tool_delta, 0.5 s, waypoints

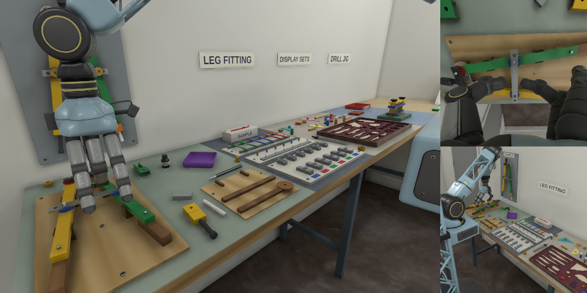R -266 216 440, -1 100 0, 55 0 -84, 25, tips 0 -26 158, 30 117 164, 0 23 160, -30 116 164. Camera 297, -1 33 95, 100 4 0

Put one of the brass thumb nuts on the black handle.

R688450497500500565503t500498500i500508494m500501500r500511492
